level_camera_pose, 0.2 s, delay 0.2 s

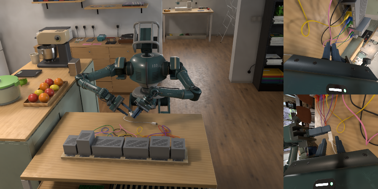R -125 879 1538, 78 58 -25, -63 72 -28, 28. L -86 892 1505, -65 70 -30, -64 -71 -29, 7. Base. Camera 1020, -2 44 90, 100 4 0
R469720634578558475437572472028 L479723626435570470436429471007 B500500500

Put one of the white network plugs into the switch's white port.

R473723633578558476438572471028 L479723626435570471436429471000
